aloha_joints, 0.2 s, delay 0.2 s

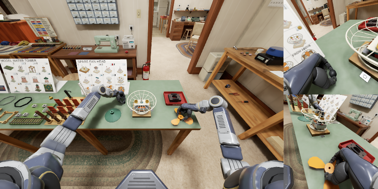R joints 61 39 -51 79 69 -89 -36, 473 -281 23, -21 27 -94, 78 62 0, 17, tips 15 23 124, 15 66 125, 7 43 68, -10 40 61, -21 40 55. L joints 34 54 -61 59 69 -58 -6, 624 146 16, -13 -31 -94, -94 35 1, 11, tips 15 -27 124, 16 -62 126, 6 -44 71, -10 -41 63, -21 -39 57. Torso joints 564. Base. Head 0 45. Camera 107 -8 609, 71 1 -71, 0 -100 -1
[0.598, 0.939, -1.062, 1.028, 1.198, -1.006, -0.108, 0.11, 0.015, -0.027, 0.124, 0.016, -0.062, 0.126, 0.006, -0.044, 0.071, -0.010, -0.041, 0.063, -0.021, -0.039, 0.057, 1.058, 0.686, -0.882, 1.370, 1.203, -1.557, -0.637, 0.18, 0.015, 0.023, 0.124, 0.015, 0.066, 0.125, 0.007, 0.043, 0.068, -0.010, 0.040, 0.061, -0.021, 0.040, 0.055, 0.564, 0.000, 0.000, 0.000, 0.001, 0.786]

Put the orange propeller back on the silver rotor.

[0.622, 1.041, -1.054, 1.123, 1.221, -1.110, 0.003, 0.00, 0.016, -0.034, 0.122, 0.017, -0.056, 0.123, 0.006, -0.044, 0.067, -0.010, -0.041, 0.060, -0.021, -0.039, 0.054, 1.048, 0.797, -0.856, 1.452, 1.284, -1.637, -0.498, 0.02, 0.016, 0.040, 0.120, 0.018, 0.050, 0.120, 0.007, 0.043, 0.065, -0.010, 0.041, 0.057, -0.021, 0.040, 0.053, 0.564, 0.000, 0.000, 0.000, -0.001, 0.786]
